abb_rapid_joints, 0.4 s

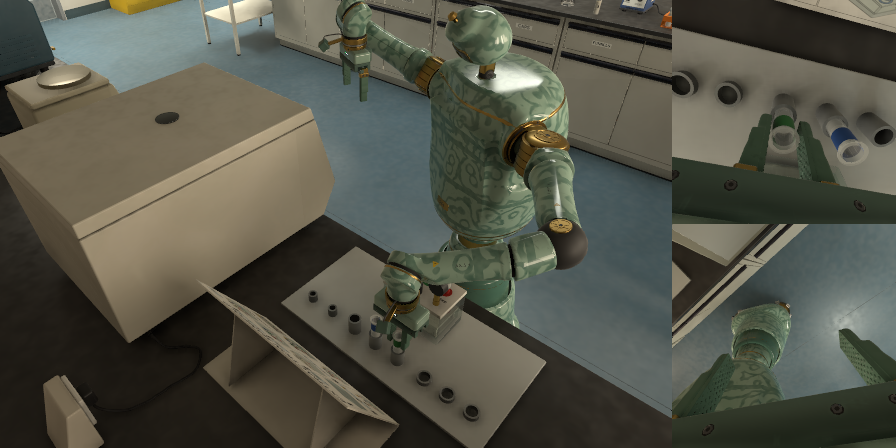R joints 129 58 -79 122 -111 144 -164, 329 -248 361, 0 0 -100, 0 -100 0, 110. L joints 102 63 -106 89 120 -93 79, 505 407 87, 1 -1 -100, 42 -91 1, 27. Torso joints 320. Base. Camera 850 1004 990, -26 -72 -64, -93 36 -3
T_ROB_R: MoveAbsJ [128.7,58.3,-78.9,122.4,-111.2,144.1,-164.5], vmax, fine, tool0;
T_ROB_R: g_MoveTo 110.0;
T_ROB_L: MoveAbsJ [101.9,62.7,-105.5,89.3,120.0,-92.8,78.6], vmax, fine, tool0;
T_ROB_L: g_MoveTo 26.6;
Set_torso [319.7];
Set_base [0.0,0.0,0.0];

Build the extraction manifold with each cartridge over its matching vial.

T_ROB_L: MoveAbsJ [106.0,63.4,-104.8,90.4,123.9,-98.5,81.2], vmax, fine, tool0;
T_ROB_L: g_MoveTo 11.6;
